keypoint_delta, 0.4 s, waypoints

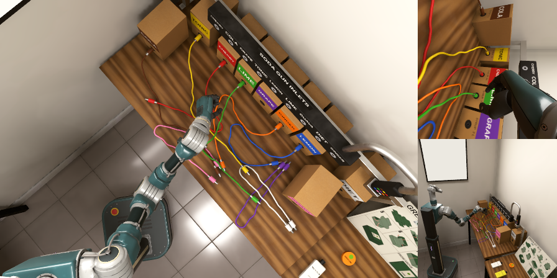R 42 1190 235, 66 70 28, -37 -2 93, 16, tips 15 25 124, 15 69 125, 6 43 74, -10 40 66, -21 39 60. Base. Camera 1338, 1 100 9, 100 -1 0

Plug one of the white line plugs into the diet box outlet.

R497434460495501413529501427t500499500i500500500m500500500r500500500l500500500 B500500500
